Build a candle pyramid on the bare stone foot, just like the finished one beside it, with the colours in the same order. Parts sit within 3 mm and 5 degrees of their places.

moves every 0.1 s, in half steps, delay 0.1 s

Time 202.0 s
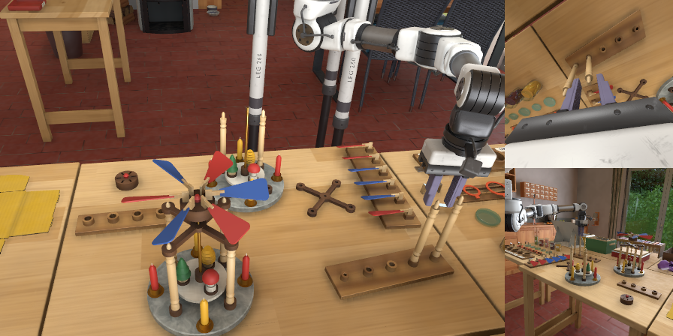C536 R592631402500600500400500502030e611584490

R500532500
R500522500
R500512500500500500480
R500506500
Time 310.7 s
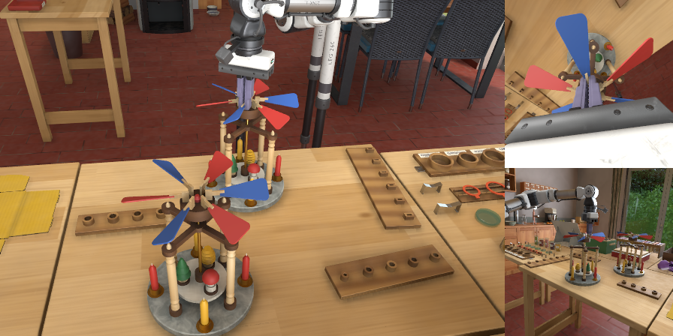C536 R498613461500600497405501531012e574565512

hold
R500492500
R500470500
R502452506500500500540
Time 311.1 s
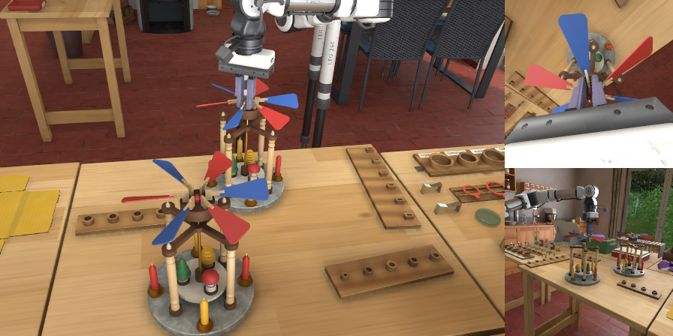C536 R498610461500600497405501531012e573563513

R506448520500500500540
R511454540500500500540
R520462565500500500540
R526470586500500500540
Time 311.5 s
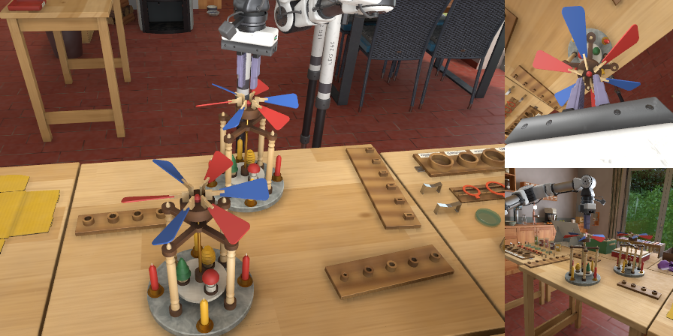C536 R500600470500600496405501531032e578558517

R528478593502500499528
R528486593
R524490584
R520494570
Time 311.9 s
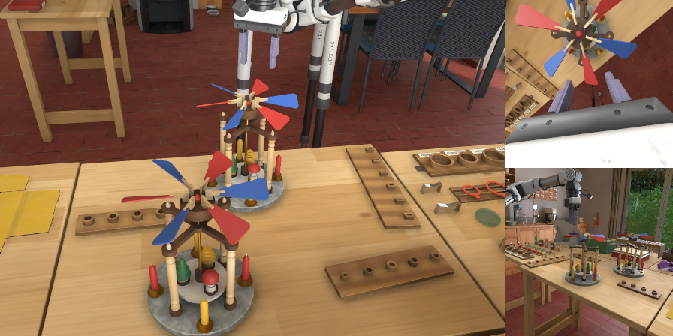C536 R506596489500600496405502531060e588554527

R514496553
R509498532
R504500514
hold
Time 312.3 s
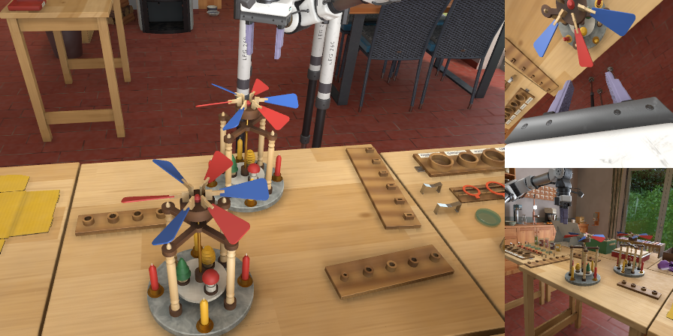C536 R509595497500600497405501531060e592554531

R500500500
hold
hold
hold
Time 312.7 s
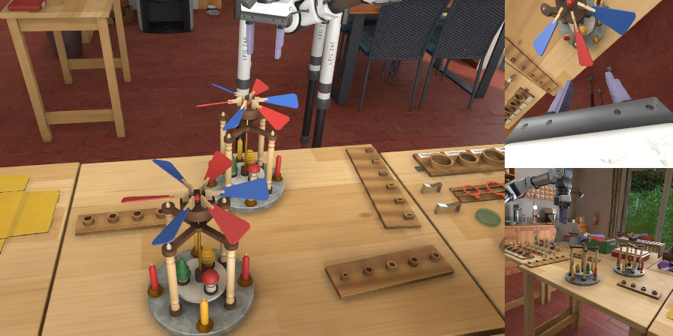C536 R509595497500600497405501531060e592554531

hold
hold
hold
hold
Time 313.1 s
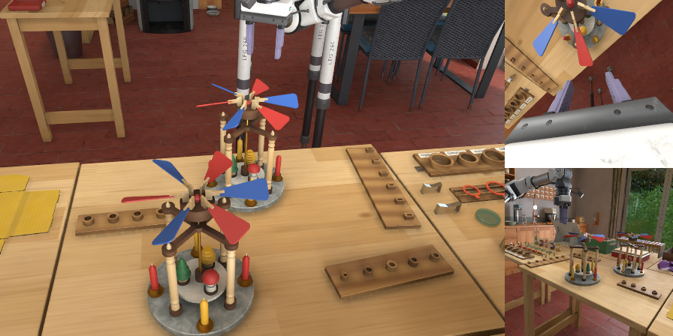C536 R509595497500600497405501531060e592554531

done
